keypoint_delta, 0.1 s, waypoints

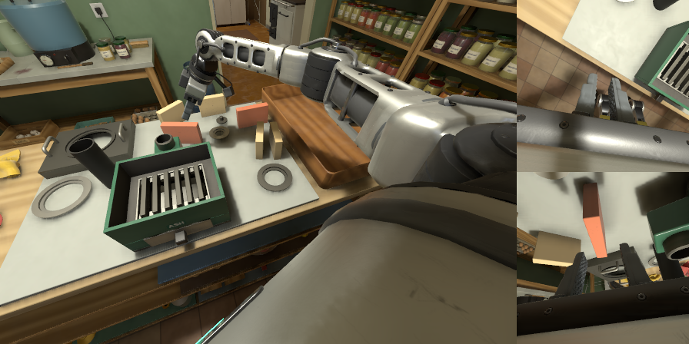R -223 323 526, -53 85 1, 6 6 -100, 46. L -413 183 62, -16 96 21, 79 0 62, 18. Base. Head -38 50. Camera 473, 0 76 64, 100 0 0

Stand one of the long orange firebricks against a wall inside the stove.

R486521510499500500489493499 L498502500501501498501501498 E502500
